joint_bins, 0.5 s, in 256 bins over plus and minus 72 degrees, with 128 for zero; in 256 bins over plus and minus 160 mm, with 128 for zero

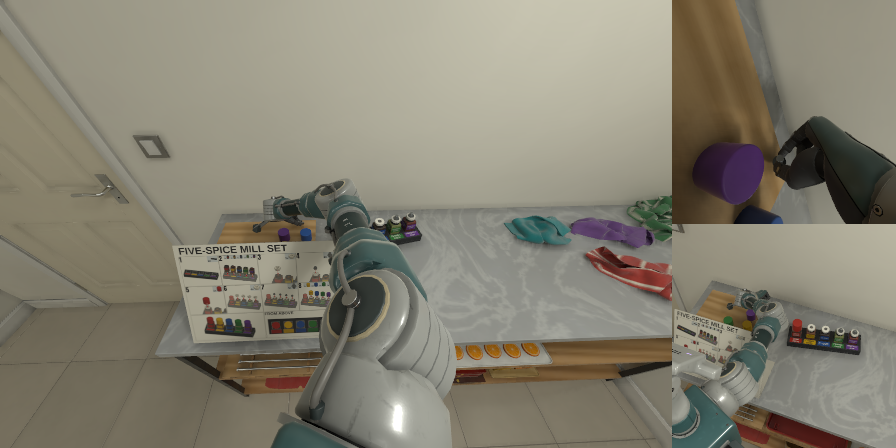R joints 52 62 -82 51 38 -56 56, 468 -675 34, -41 -33 -85, 66 -75 -3, 0, tips 15 37 124, 16 59 125, 6 45 63, -10 43 56, -22 42 51. Torso joints 844. Base. Head -70 45. Camera 81 -84 708, 24 -67 -71, -94 -34 0

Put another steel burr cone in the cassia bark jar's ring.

130 144 133 148 136 126 125 0 128 128 128 128 128 128 128 128 128 128 128 128 128 128 128 128 128 128 128 128 128
